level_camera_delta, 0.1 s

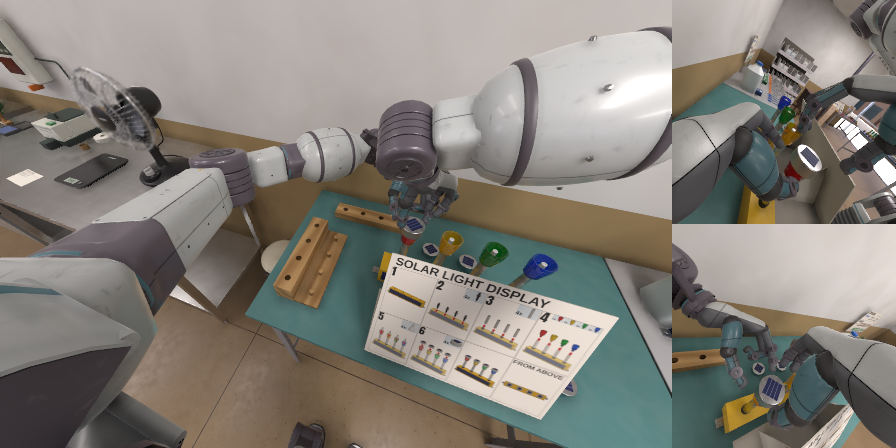R 196 383 367, 1 100 1, 90 -1 44, 73, tips 21 11 153, 33 104 155, 9 104 154. L 206 447 422, -13 44 -89, -99 0 15, 37, tips 22 -19 153, 21 -97 155, 9 -55 93. Base. Camera 691, 0 75 66, 100 0 0

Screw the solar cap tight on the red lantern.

R500500500500500500499t500500500i500501500m500499500 L497509485500500500499t500499500i500500500m500500500 B500500500
